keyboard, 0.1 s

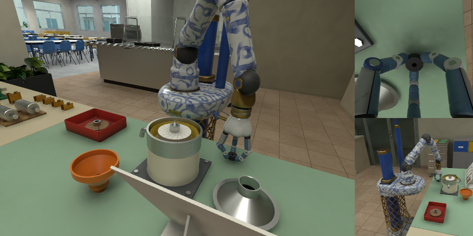R 205 376 529, 0 100 -1, 99 0 16, 25, tips 0 -20 146, 18 11 146, -18 11 146. Base. Camera 400, 2 42 91, 100 -4 0

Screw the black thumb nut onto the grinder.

> a1 r11 q3 x15
